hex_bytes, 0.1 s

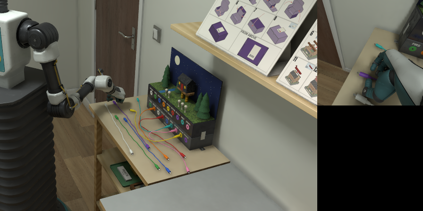R -162 1039 1961, -21 90 39, 88 0 47, 11, tips 17 28 106, 17 65 108, 6 44 74, -10 40 66, -22 39 60. Base. Camera 1067, 4 47 88, 100 -8 0

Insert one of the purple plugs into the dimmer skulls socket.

811827856800800800E18800800800800800800800800800800800800800800800800800800
